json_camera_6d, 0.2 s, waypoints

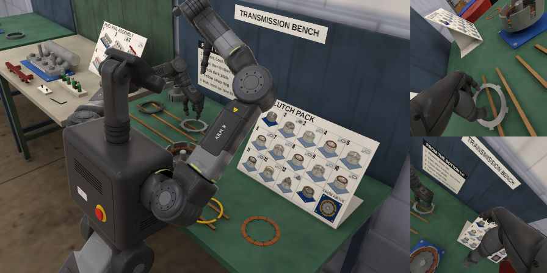R 37 -230 1159, -2 84 54, 72 -36 59, 96, tips 15 -12 123, 21 106 124, 4 106 125, -13 107 122, -28 104 102. L -56 -94 1600, -1 84 54, -77 -36 53, 28, tips 15 -16 124, 16 -74 125, 7 -43 74, -10 -40 66, -22 -39 59. Base. Camera 1713, 2 -84 -55
{"right": {"position": [0.037, -0.230, 1.159], "rotation": [-0.692, -0.404, 0.599, 0.722, -0.364, 0.589], "gripper": 0.096, "thumb": [0.015, -0.012, 0.123], "index": [0.021, 0.106, 0.124], "middle": [0.004, 0.106, 0.125], "ring": [-0.013, 0.107, 0.122], "little": [-0.028, 0.104, 0.102]}, "left": {"position": [-0.056, -0.094, 1.600], "rotation": [-0.641, 0.411, -0.649, -0.768, -0.357, 0.532], "gripper": 0.028, "thumb": [0.015, -0.016, 0.124], "index": [0.016, -0.074, 0.125], "middle": [0.007, -0.043, 0.074], "ring": [-0.010, -0.040, 0.066], "little": [-0.022, -0.039, 0.059]}, "base": [0.000, 0.000, 0.000]}

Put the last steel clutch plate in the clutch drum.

{"right": {"position": [0.037, -0.230, 1.158], "rotation": [-0.692, -0.405, 0.598, 0.722, -0.366, 0.588], "gripper": 0.096, "thumb": [0.015, -0.012, 0.123], "index": [0.021, 0.106, 0.124], "middle": [0.004, 0.106, 0.125], "ring": [-0.013, 0.107, 0.122], "little": [-0.028, 0.104, 0.102]}, "left": {"position": [-0.046, -0.093, 1.607], "rotation": [-0.699, 0.380, -0.606, -0.715, -0.387, 0.582], "gripper": 0.030, "thumb": [0.015, -0.014, 0.124], "index": [0.015, -0.079, 0.125], "middle": [0.006, -0.043, 0.074], "ring": [-0.010, -0.040, 0.067], "little": [-0.021, -0.039, 0.059]}, "base": [-0.001, 0.000, 0.000]}
